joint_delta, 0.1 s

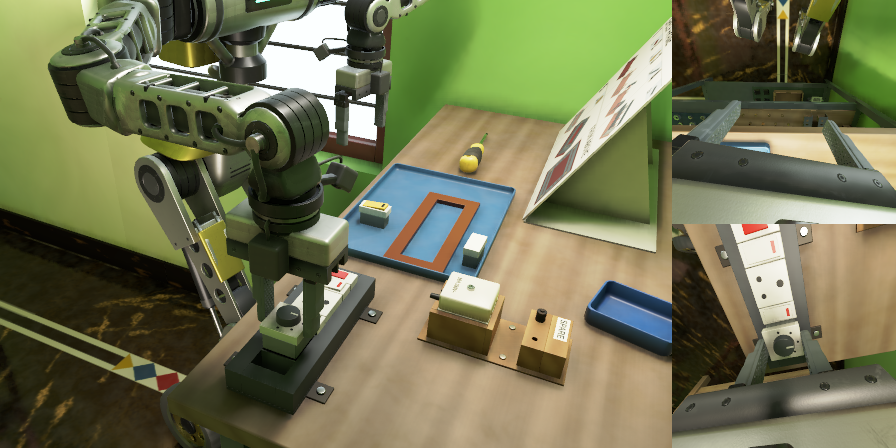R joints 84 50 -77 55 82 -95 81, 541 -442 67, 0 0 -100, 98 21 0, 44. L joints 106 26 -106 131 -85 74 -78, 280 59 56, 0 0 -100, 0 100 0, 110. Torso joints 371. Camera 870 -801 470, -51 69 -51, 79 61 2

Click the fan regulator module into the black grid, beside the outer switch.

R492500501500499507500490
